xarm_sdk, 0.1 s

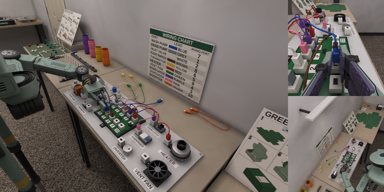R 523 -96 930, -1 -94 -35, -100 1 0, 12. Base. Camera 216 -709 1450, 56 60 -57, 74 -67 3
arm.set_servo_cartesian([523.5, -96.3, 930.2, -179.5, -69.8, -91.3])
arm.set_gripper_position(86)
base.move(0.0, 0.0, 0.0)

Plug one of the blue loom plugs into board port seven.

arm.set_servo_cartesian([523.5, -96.3, 925.2, -179.6, -69.7, -91.2])
arm.set_gripper_position(3)
base.move(0.1, 0.0, 0.0)
